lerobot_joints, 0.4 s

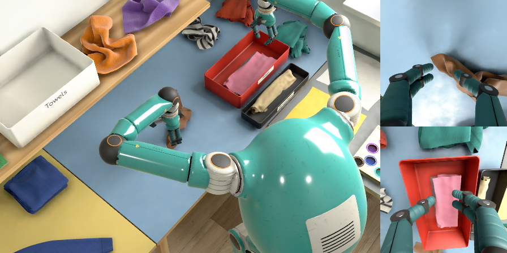R joints 121 63 -88 63 -75 91 5, 636 -291 143, -4 0 -100, -93 -36 3, 32, tips 0 -25 145, 12 24 147, -12 24 147. L joints 108 81 -82 122 -88 78 57, 443 231 53, -1 1 -100, 99 -14 -1, 39, tips 0 29 146, 12 -28 147, -12 -28 147. Torso joints 361. Base. Camera -539 610 1614, 52 -24 -82, -47 -88 -4
{"right_j1.pos": 121.3, "right_j2.pos": 63.2, "right_j3.pos": -87.8, "right_j4.pos": 63.5, "right_j5.pos": -75.1, "right_j6.pos": 90.7, "right_j7.pos": 5.3, "right_grip.pos": 25, "right_thumb_x.pos": 0.0, "right_thumb_y.pos": -25.1, "right_thumb_z.pos": 145.2, "right_index_x.pos": 11.5, "right_index_y.pos": 24.1, "right_index_z.pos": 146.6, "right_middle_x.pos": -11.5, "right_middle_y.pos": 24.1, "right_middle_z.pos": 146.7, "left_j1.pos": 107.7, "left_j2.pos": 80.9, "left_j3.pos": -82.0, "left_j4.pos": 121.9, "left_j5.pos": -87.5, "left_j6.pos": 78.2, "left_j7.pos": 57.3, "left_grip.pos": 31, "left_thumb_x.pos": 0.0, "left_thumb_y.pos": 28.8, "left_thumb_z.pos": 145.8, "left_index_x.pos": 11.5, "left_index_y.pos": -27.6, "left_index_z.pos": 146.5, "left_middle_x.pos": -11.5, "left_middle_y.pos": -27.9, "left_middle_z.pos": 146.8, "t1.pos": 360.5, "forward.pos": 0.0, "left.pos": 0.0, "turn_left.pos": 0.0}

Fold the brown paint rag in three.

{"right_j1.pos": 121.2, "right_j2.pos": 63.1, "right_j3.pos": -87.8, "right_j4.pos": 63.5, "right_j5.pos": -75.1, "right_j6.pos": 90.7, "right_j7.pos": 5.3, "right_grip.pos": 25, "right_thumb_x.pos": 0.0, "right_thumb_y.pos": -24.8, "right_thumb_z.pos": 145.2, "right_index_x.pos": 11.5, "right_index_y.pos": 23.5, "right_index_z.pos": 146.5, "right_middle_x.pos": -11.5, "right_middle_y.pos": 23.3, "right_middle_z.pos": 146.6, "left_j1.pos": 108.0, "left_j2.pos": 81.9, "left_j3.pos": -83.3, "left_j4.pos": 120.8, "left_j5.pos": -87.4, "left_j6.pos": 76.8, "left_j7.pos": 69.2, "left_grip.pos": 31, "left_thumb_x.pos": 0.0, "left_thumb_y.pos": 28.6, "left_thumb_z.pos": 145.7, "left_index_x.pos": 11.5, "left_index_y.pos": -27.6, "left_index_z.pos": 146.9, "left_middle_x.pos": -11.5, "left_middle_y.pos": -28.0, "left_middle_z.pos": 146.7, "t1.pos": 361.2, "forward.pos": 0.0, "left.pos": 0.0, "turn_left.pos": 0.0}
